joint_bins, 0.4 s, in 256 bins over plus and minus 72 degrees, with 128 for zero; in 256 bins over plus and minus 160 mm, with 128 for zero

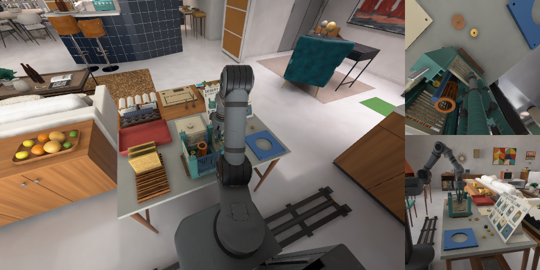R joints 20 2 30 116 -10 39 -31, 517 -171 160, 0 1 -100, -2 -100 -1, 20. Torso joints 800. Base. Camera 14 139 853, 62 -25 -74, -37 -93 0

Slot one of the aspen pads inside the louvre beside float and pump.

128 128 125 127 127 133 127 66 128 128 128 128
